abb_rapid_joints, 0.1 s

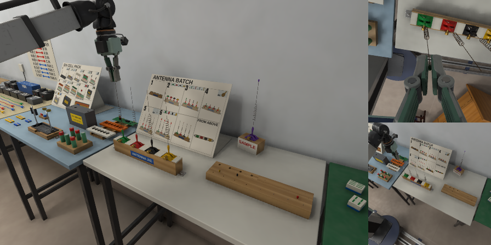R joints -82 107 102 102 -4 -106 157, 150 632 311, 6 1 -100, 97 25 6, 4. Torso joints 652. Base. Camera 796 122 476, -51 76 -41, 83 55 -2
MoveAbsJ [-82.3,107.2,102.3,102.2,-3.6,-105.9,156.6], vmax, fine, tool0;
g_MoveTo 3.9;
Set_torso [652.1];
Set_base [0.0,0.0,0.0];

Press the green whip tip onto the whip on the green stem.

MoveAbsJ [-83.1,106.9,99.5,99.5,-6.1,-104.6,156.8], vmax, fine, tool0;
g_MoveTo 0.1;
Set_base [-0.2,0.0,0.0];
